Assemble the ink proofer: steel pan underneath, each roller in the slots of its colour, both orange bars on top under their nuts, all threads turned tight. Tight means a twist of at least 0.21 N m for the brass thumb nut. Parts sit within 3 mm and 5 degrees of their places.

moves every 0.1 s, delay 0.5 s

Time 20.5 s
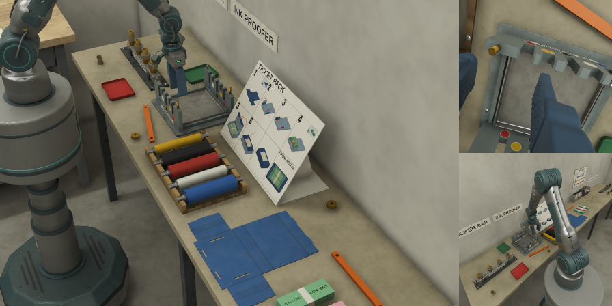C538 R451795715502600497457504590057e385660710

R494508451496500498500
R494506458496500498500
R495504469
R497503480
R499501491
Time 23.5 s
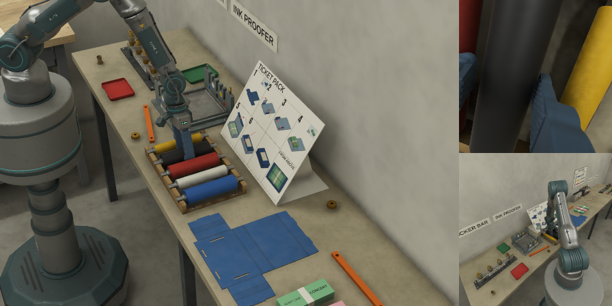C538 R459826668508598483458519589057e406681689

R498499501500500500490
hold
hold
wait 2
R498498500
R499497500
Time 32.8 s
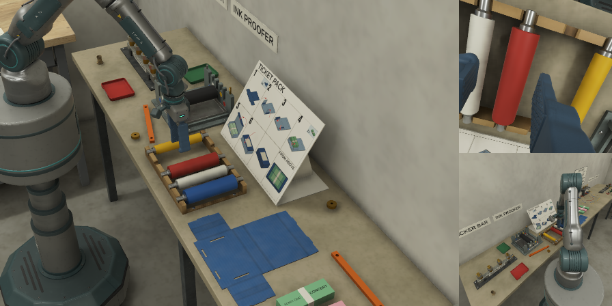C538 R458803650500600500457500590050e396674677

R498519501
R498512500
R499505500
hold
hold
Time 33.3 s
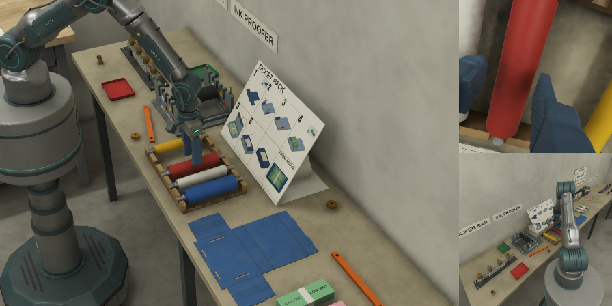C538 R466820653499600500457500590049e406686676

hold
R498498501500500500460
R499498501500500500460
R499498501500500500460
R499499500500500500460
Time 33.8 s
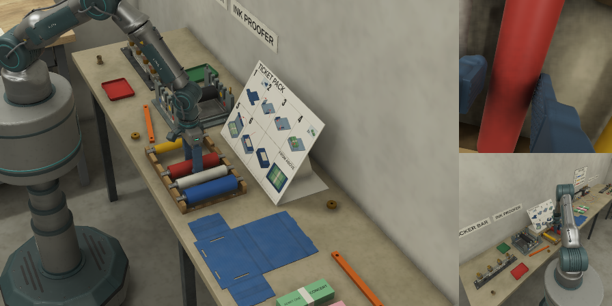C538 R466825653500600500457500590049e407688675

R498499501500500500490
R498499501500500500490
R498499501500500500490
hold
hold
hold
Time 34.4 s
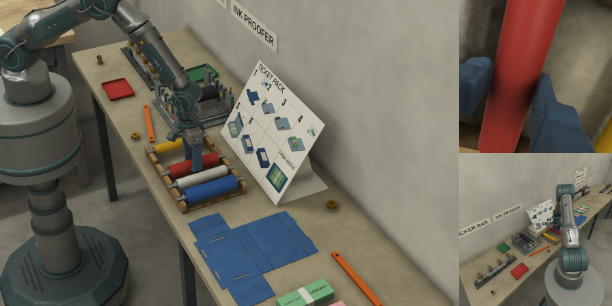C538 R466825653500600499457501590042e407688675

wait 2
R499497500
R499493499
R500486498
R500475499
R500466503500500500500
R500461514501500501500
R500459525503500501500
R500458533504500501500
R501459535504500502500
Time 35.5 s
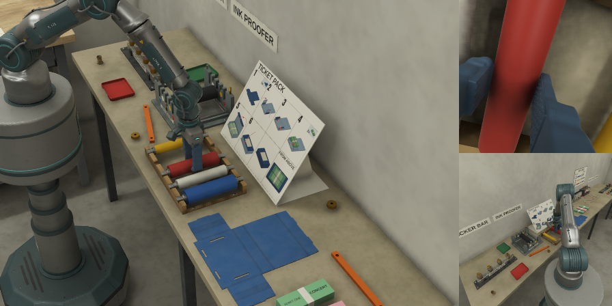C538 R467820652500600500457500590042e406685676

R501461537504500502500
R501463539505500502500
R501468543505500502500
R502473547505500502500
R502480549504500502500
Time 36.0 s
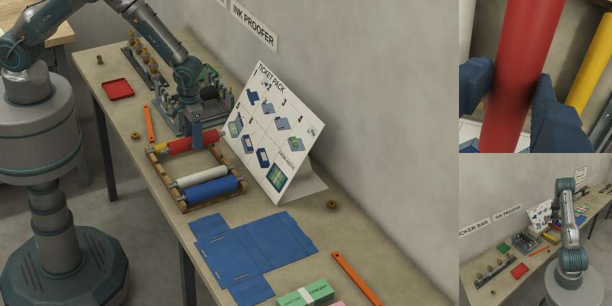C538 R467802663498600505457495590042e398674684

R501485551505500502500
R501491552505500502500
R502495552505500502500
R501499553505500502500
R501504552505500502500
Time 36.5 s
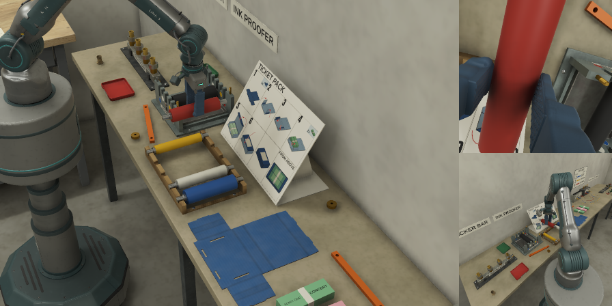C538 R468786686494599513457486589042e395668694

R501513548505500502500
R501522542505500502500
R501528530505500502500
R500530518505500501500
R499524507503501501500
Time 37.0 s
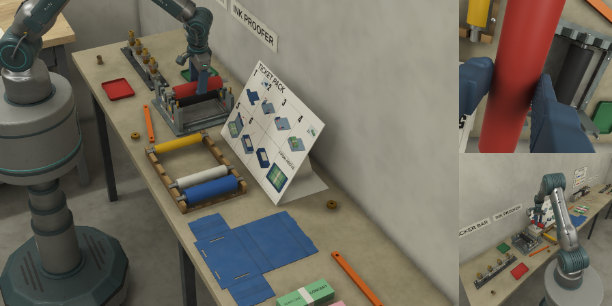C538 R470784714489597521458476588042e397670704

R498516502502501500500
R498507500
hold
hold
R500501499499500500500
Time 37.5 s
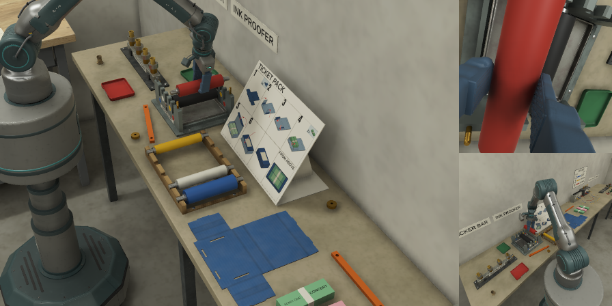C538 R471798731485594530459467585042e405678709

R500506499
R499508500
R499508500
R498511500
R498514500
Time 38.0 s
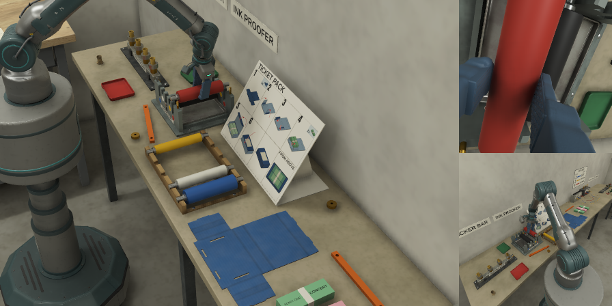C538 R471801731485594531459466585042e407680708

R499517500
R499518500
R498514500
R498509500
hold
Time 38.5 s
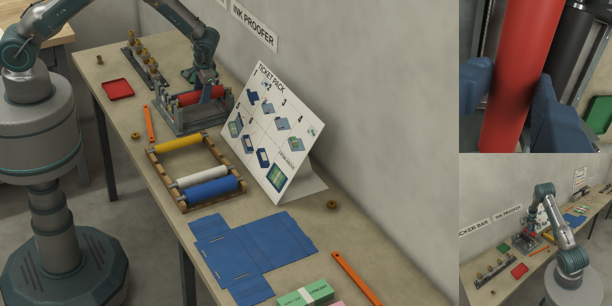C538 R471809731485594531459466585042e410684708

R499499500
hold
hold
R499499500500500500510
R499499500500500500505
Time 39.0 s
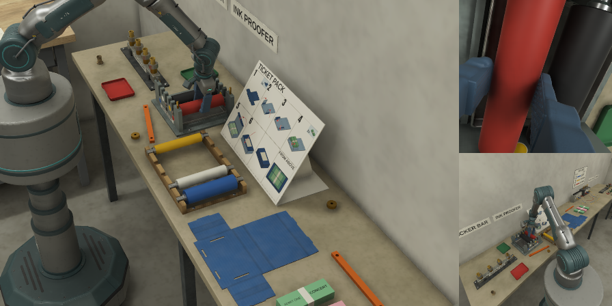C538 R471816731485594531460466585042e413688709

hold
hold
hold
hold
hold
hold
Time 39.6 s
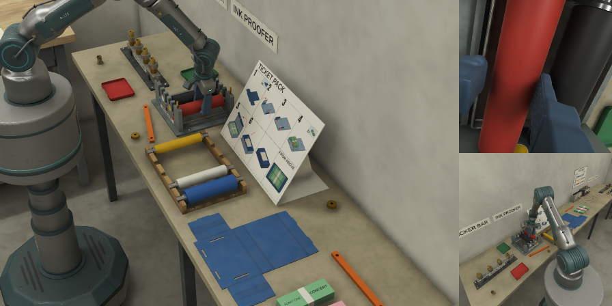C538 R471816731485594531459466585052e413688709

R500492498
R501483495
R502474488
R502471479499500499500
R500476466497500499500
R498483454496500498500
R497487448495500498500
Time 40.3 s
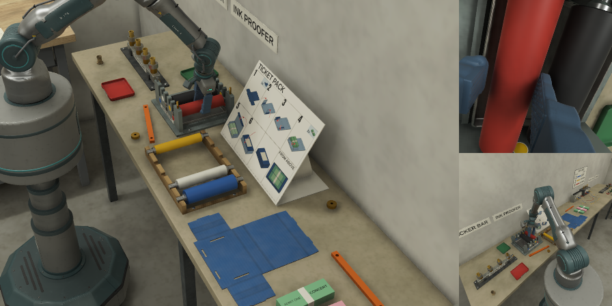C538 R471813730485594531459466585048e412687708

R497488447495500498500
R497490447495500498500
R497491446495499498500
R497493446495499498500
R498494446495500498500
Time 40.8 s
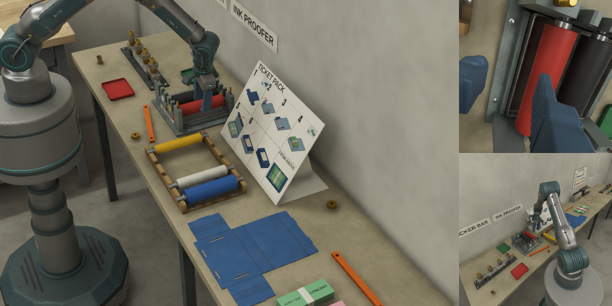C538 R472803710488596526459471587048e406680699

R498496447495500498500
R497497446494500498500
R497498446494500498500
R497498446495500497500
R498499446495500497500
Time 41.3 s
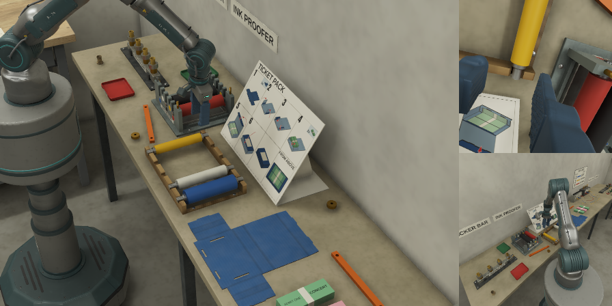C538 R471799680491598518458480588048e403678687

R497499446495500498500
R497499447495500498500
R497498448495500498500
R498498452495500498500
R498498459495500498500
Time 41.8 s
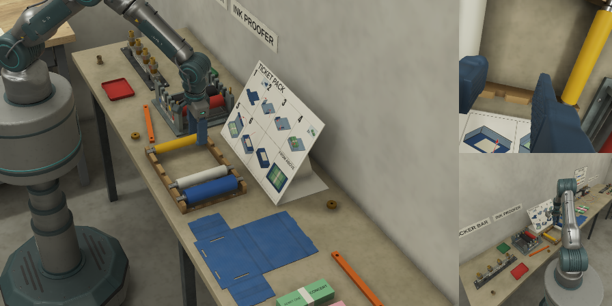C538 R470798651496599510457490590048e400679675

R498499471
R498498482498500499500
R499498492
hold
hold
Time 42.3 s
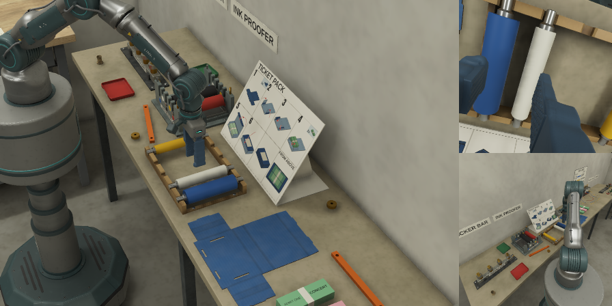C538 R469798622499600501457499590048e399684664

hold
R498498500
hold
hold
R498498501
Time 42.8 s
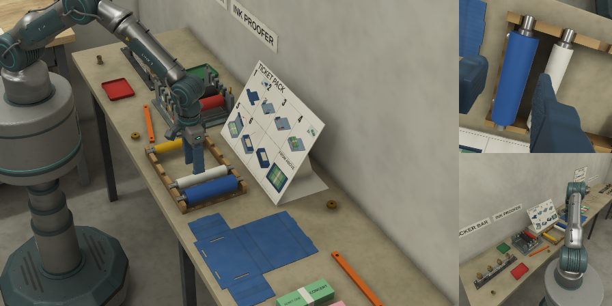C538 R469798619500600500457500590048e399685662

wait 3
R504504503500500500505
R510512505
R518522509
R522529510
R519533509
R512534506499500499500
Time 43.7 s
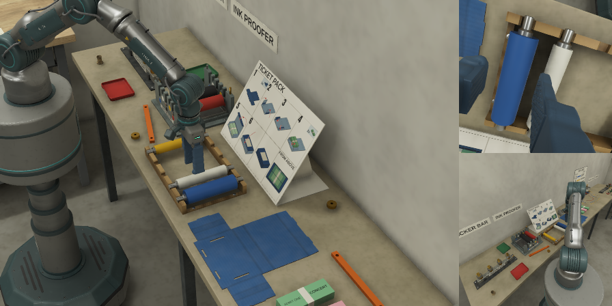C538 R470799619500600500457500590049e399686662

R504530503
R500525501
R499518500
R498512500
R498505500
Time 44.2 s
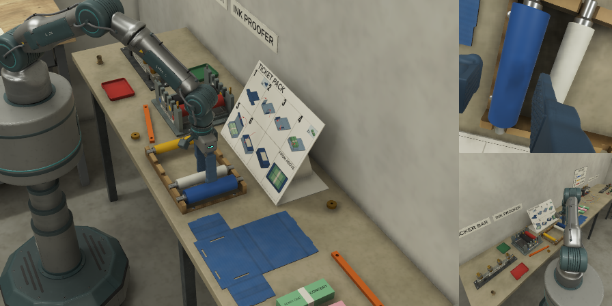C538 R479813623499600500457499590053e409699662

hold
hold
R499498500500500500460
R499499501500500500460
R499499501500500500460
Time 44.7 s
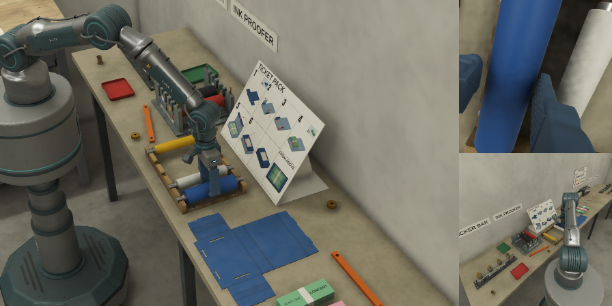C538 R480824623500600499457500590053e411705661

R498499501500500500460
R498499502500500500490
R498499502500500500490
R498499502501500500490
hold
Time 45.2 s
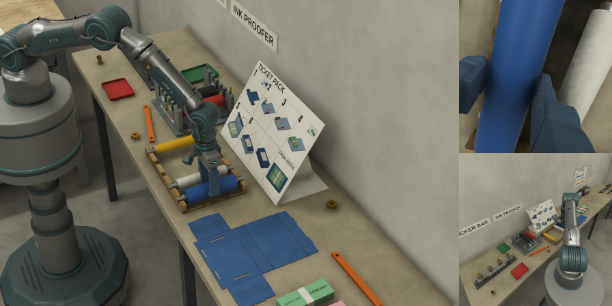C538 R480825623500600499457501590047e411705661

hold
hold
hold
R498498501
R499497500
R500492498
